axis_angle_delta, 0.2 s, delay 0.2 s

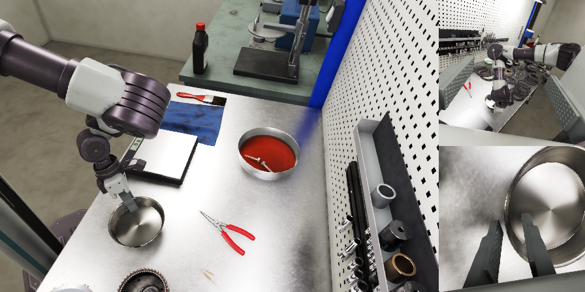R 283 -327 16, 16 -34 -93, -11 -94 32, 27. L 397 44 587, -21 -98 -7, -98 20 6, 104. Camera 247 -793 726, 39 56 -73, 84 -53 5

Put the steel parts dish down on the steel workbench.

right position: 0.0 0.1 1.4; gripper: 3.2
left position: 0.0 0.0 0.0
